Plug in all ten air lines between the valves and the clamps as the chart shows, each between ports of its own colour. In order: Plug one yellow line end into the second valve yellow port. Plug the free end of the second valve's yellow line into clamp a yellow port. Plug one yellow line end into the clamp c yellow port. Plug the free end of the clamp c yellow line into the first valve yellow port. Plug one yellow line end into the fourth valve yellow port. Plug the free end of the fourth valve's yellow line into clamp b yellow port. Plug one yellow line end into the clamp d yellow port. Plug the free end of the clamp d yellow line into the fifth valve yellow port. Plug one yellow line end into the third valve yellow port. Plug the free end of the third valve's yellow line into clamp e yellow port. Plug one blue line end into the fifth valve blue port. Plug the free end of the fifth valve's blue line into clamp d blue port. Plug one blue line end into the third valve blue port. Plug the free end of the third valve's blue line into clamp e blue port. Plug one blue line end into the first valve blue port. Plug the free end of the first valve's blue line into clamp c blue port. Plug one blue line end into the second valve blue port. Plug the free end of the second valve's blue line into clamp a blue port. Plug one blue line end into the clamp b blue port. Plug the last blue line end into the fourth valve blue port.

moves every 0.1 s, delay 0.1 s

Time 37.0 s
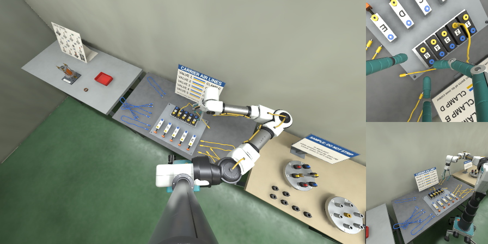C568 R531717357484598505501495600044t500453700i517510699m483510700e624652312 E498569

R558504500491479502500
R555511500492480501500
R549520500492482501500
R536532500494487500500e508507485
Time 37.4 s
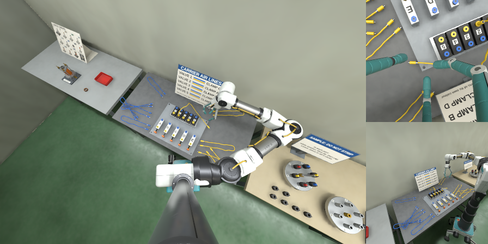C568 R551721356481598491477504597044t500453700i517510699m483510700e631654301 E498569

R523540500496491499500e505508491
R511543499
R504544498
R500543498
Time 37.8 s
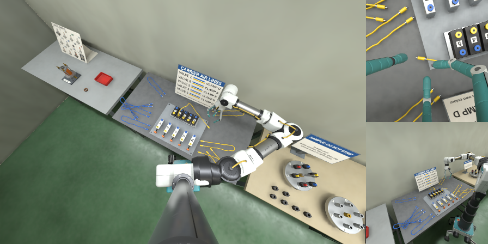C568 R557733356483597486470508595044t500453700i517510699m483510700e632656299 E498569

R499543499500500500500
R499543499
R499543499
R499543499
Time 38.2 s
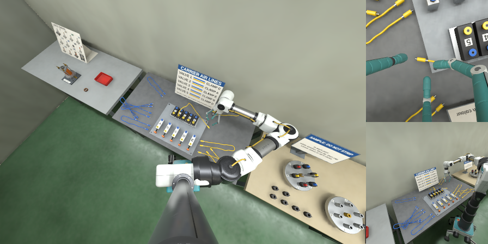C568 R557749356483597485470509595044t500453700i517510699m483510700e631661300 E498569

R499543499
R499543499e496514503
R499542499e496511504
R499537499e496510504
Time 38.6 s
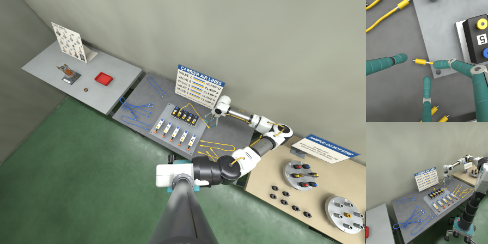C568 R557764356483597485470509595044t500453700i517510699m483510700e629667301 E498569

R499530499e497510502
R499518498
hold
R499501499
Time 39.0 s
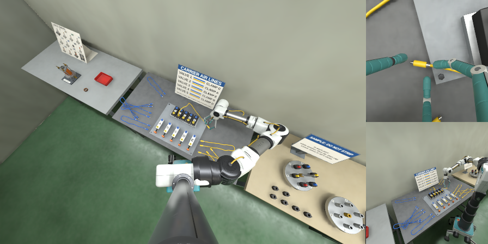C568 R557774356483597486470509595044t500453700i517510699m483510700e628670303 E498569

hold
hold
R498499499501497498500
R496500499502494497500
R494500500504489495500
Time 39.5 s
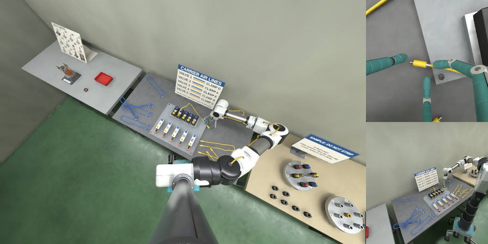C568 R557775356484598486467508594044t500453700i517510699m483510700e627671303 E498569

R493501500505485493500
R493501500506482492500
R492502499507481492500
R493503499507483492500
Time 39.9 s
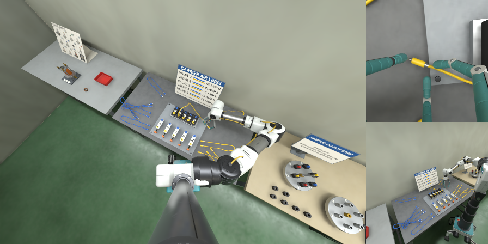C568 R556775356494599490452506588044t500453700i517510699m483510700e625672306 E498569

R493503498507485494500
R495504499505490495500
R497506498503494497500
R498508499
